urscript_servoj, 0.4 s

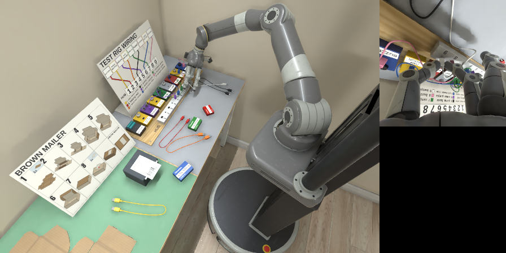R joints 46 68 42 73 -38 57 -164, 722 -165 869, 16 32 -93, -74 66 10, 5, tips 0 -16 175, 30 95 176, 0 12 178, -30 95 176. Torso joints 814. Base. Camera 64 595 1777, 37 -44 -82, -76 -65 0
servoj([0.8067, 1.1782, 0.7310, 1.2795, -0.6632, 0.9900, -2.8559])
rq_move(247)
set_thumb([0.000, -0.016, 0.175])
set_index([0.030, 0.095, 0.176])
set_middle([0.000, 0.012, 0.178])
set_ring([-0.030, 0.095, 0.176])
set_torso([0.814])
set_base([0.000, 0.000, 0.0000])

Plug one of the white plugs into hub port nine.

servoj([0.8053, 1.1835, 0.7291, 1.2779, -0.6639, 0.9851, -2.8552])
rq_move(255)
set_thumb([0.000, 0.005, 0.165])
set_middle([0.000, -0.023, 0.158])
set_ring([-0.030, 0.096, 0.176])
set_base([0.000, 0.000, -0.0004])
